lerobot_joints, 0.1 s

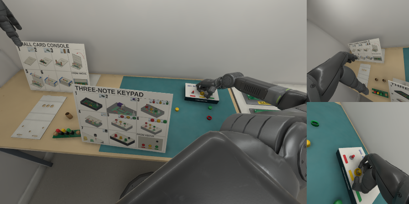R joints -48 67 28 90 83 -32 -14, 310 -597 35, 0 0 -100, 100 -6 0, 17, tips 16 25 106, 17 69 107, 6 45 63, -10 42 56, -22 42 51. L joints 88 1 -33 65 27 -108 31, 602 59 467, 0 0 -100, -100 0 0, 96, tips 15 12 123, 21 -106 124, 4 -106 125, -13 -107 122, -28 -104 102. Torso joints 361. Base. Head -35 52. Camera 55 -46 644, 50 -35 -79, -57 -82 0
{"right_j1.pos": -48.0, "right_j2.pos": 67.5, "right_j3.pos": 28.0, "right_j4.pos": 89.8, "right_j5.pos": 82.8, "right_j6.pos": -32.0, "right_j7.pos": -14.1, "right_grip.pos": 18, "right_thumb_x.pos": 15.7, "right_thumb_y.pos": 24.7, "right_thumb_z.pos": 106.0, "right_index_x.pos": 17.1, "right_index_y.pos": 68.6, "right_index_z.pos": 107.4, "right_middle_x.pos": 6.3, "right_middle_y.pos": 45.2, "right_middle_z.pos": 62.9, "right_ring_x.pos": -10.4, "right_ring_y.pos": 42.4, "right_ring_z.pos": 56.1, "right_little_x.pos": -22.0, "right_little_y.pos": 41.8, "right_little_z.pos": 50.7, "left_j1.pos": 88.0, "left_j2.pos": 1.1, "left_j3.pos": -32.9, "left_j4.pos": 65.3, "left_j5.pos": 26.8, "left_j6.pos": -108.5, "left_j7.pos": 30.7, "left_grip.pos": 100, "left_thumb_x.pos": 15.1, "left_thumb_y.pos": 12.0, "left_thumb_z.pos": 123.1, "left_index_x.pos": 21.1, "left_index_y.pos": -105.7, "left_index_z.pos": 124.2, "left_middle_x.pos": 4.0, "left_middle_y.pos": -106.2, "left_middle_z.pos": 125.3, "left_ring_x.pos": -12.5, "left_ring_y.pos": -106.9, "left_ring_z.pos": 121.5, "left_little_x.pos": -28.1, "left_little_y.pos": -104.4, "left_little_z.pos": 102.2, "t1.pos": 361.4, "forward.pos": 0.0, "left.pos": 0.0, "turn_left.pos": 0.0, "pan.pos": -35.1, "tilt.pos": 52.3}

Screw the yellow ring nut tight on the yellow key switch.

{"right_j1.pos": -41.3, "right_j2.pos": 67.3, "right_j3.pos": 24.9, "right_j4.pos": 83.5, "right_j5.pos": 99.6, "right_j6.pos": -39.0, "right_j7.pos": -42.4, "right_grip.pos": 18, "right_thumb_x.pos": 15.7, "right_thumb_y.pos": 24.8, "right_thumb_z.pos": 106.0, "right_index_x.pos": 16.4, "right_index_y.pos": 69.1, "right_index_z.pos": 108.1, "right_middle_x.pos": 6.4, "right_middle_y.pos": 45.2, "right_middle_z.pos": 62.8, "right_ring_x.pos": -10.6, "right_ring_y.pos": 42.6, "right_ring_z.pos": 55.9, "right_little_x.pos": -21.4, "right_little_y.pos": 41.4, "right_little_z.pos": 51.0, "left_j1.pos": 88.0, "left_j2.pos": 1.1, "left_j3.pos": -32.9, "left_j4.pos": 65.3, "left_j5.pos": 26.8, "left_j6.pos": -108.5, "left_j7.pos": 30.7, "left_grip.pos": 100, "left_thumb_x.pos": 15.1, "left_thumb_y.pos": 12.0, "left_thumb_z.pos": 123.1, "left_index_x.pos": 21.1, "left_index_y.pos": -105.7, "left_index_z.pos": 124.2, "left_middle_x.pos": 4.0, "left_middle_y.pos": -106.2, "left_middle_z.pos": 125.3, "left_ring_x.pos": -12.5, "left_ring_y.pos": -106.9, "left_ring_z.pos": 121.5, "left_little_x.pos": -28.1, "left_little_y.pos": -104.4, "left_little_z.pos": 102.2, "t1.pos": 361.3, "forward.pos": 0.0, "left.pos": -0.1, "turn_left.pos": 0.0, "pan.pos": -35.1, "tilt.pos": 52.3}
